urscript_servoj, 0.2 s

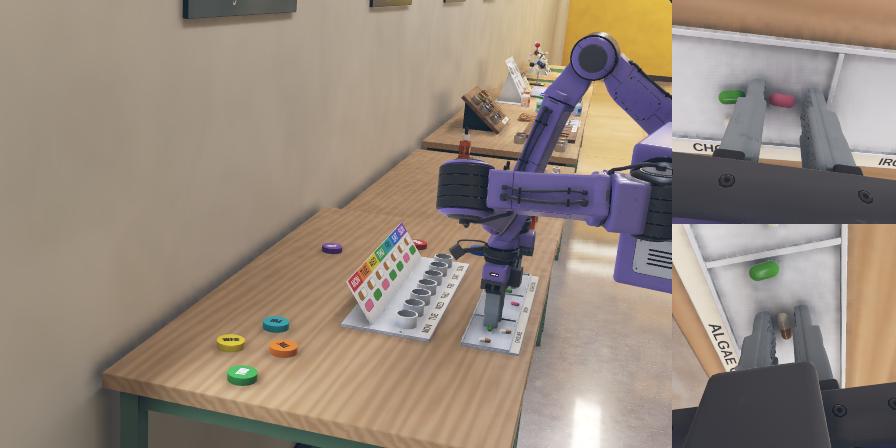R joints 136 -7 3 119 15 -19 -101, 417 -213 10, 0 0 -100, 98 22 0, 18. L joints 91 25 68 114 57 83 75, 370 30 10, 0 0 -100, 13 -99 0, 30. Torso joints 789. Base. Camera -116 1664 660, 45 -85 -27, -87 -48 6
servoj([2.3671, -0.1166, 0.0469, 2.0752, 0.2587, -0.3310, -1.7615]) # right
rq_move(206) # right
servoj([1.5875, 0.4288, 1.1791, 1.9931, 1.0025, 1.4435, 1.3033]) # left
rq_move(173) # left
set_torso([0.789])
set_base([0.000, 0.000, 0.0000])

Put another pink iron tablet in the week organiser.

servoj([2.3660, -0.1177, 0.0471, 2.0733, 0.2592, -0.3325, -1.7603]) # right
rq_move(233) # right
servoj([1.5870, 0.4297, 1.1790, 1.9921, 1.0030, 1.4428, 1.3017]) # left
rq_move(209) # left
